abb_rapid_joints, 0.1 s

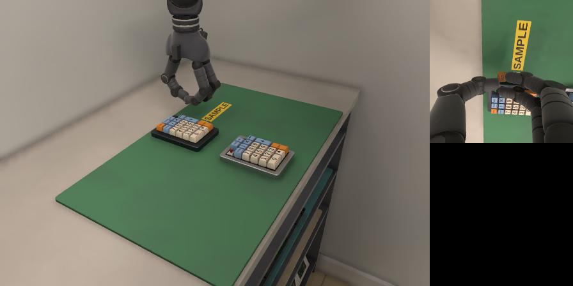R joints 101 17 -115 73 -72 16 -63, 924 -82 57, 0 0 -100, -87 -49 0, 3, tips 0 -15 159, 15 16 161, -15 6 158. Torso joints 694. Base. Camera 194 257 458, 73 -41 -55, -49 -87 -1
MoveAbsJ [101.0,16.7,-114.5,72.6,-72.5,16.4,-63.2], vmax, fine, tool0;
g_MoveTo 3.3;
Set_thumb [0.0,-15.1,159.1];
Set_index [15.2,15.5,161.1];
Set_middle [-15.2,5.9,158.1];
Set_torso [694.3];
Set_base [0.0,0.0,0.0];

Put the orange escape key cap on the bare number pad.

MoveAbsJ [101.5,18.1,-114.6,76.6,-71.8,15.5,-43.8], vmax, fine, tool0;
g_MoveTo 0.0;
Set_thumb [0.0,-11.3,156.5];
Set_index [15.2,8.3,157.7];
Set_middle [-15.2,6.2,158.3];
